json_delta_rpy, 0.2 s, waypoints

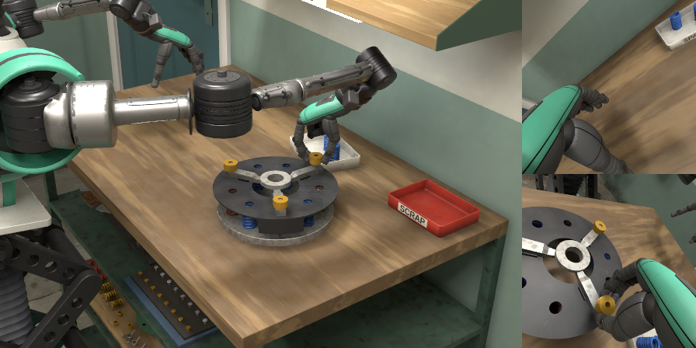R 572 -257 99, -1 0 -100, -58 81 0, 18, tips 14 28 124, 23 62 125, 5 60 124, -10 43 56, -22 42 51. L 485 154 149, 0 -1 -100, -100 0 0, 96, tips 15 12 123, 21 -106 124, 4 -106 125, -13 -107 122, -28 -104 102. Base. Camera -244 -1310 796, 48 73 -48, 84 -55 0

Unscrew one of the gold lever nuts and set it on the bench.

{"right": {"position": {"x": -0.6, "y": -0.3, "z": 1.1}, "rotation": {"roll": -0.3, "pitch": 0.1, "yaw": -0.3}, "grip": 0.03, "thumb": {"thumb_x": 4.4, "thumb_y": 21.0, "thumb_z": -7.0}, "index": {"index_x": -1.2, "index_y": -12.4, "index_z": -3.8}, "middle": {"middle_x": 0.0, "middle_y": -8.8, "middle_z": -3.9}, "ring": {"ring_x": -0.3, "ring_y": -0.5, "ring_z": 0.1}, "little": {"little_x": 0.6, "little_y": -0.5, "little_z": 0.1}}, "left": {"position": {"x": -0.3, "y": 0.0, "z": 0.4}}, "base": {"forward": 0.1, "left": 0.0, "turn_left": 0.0}}
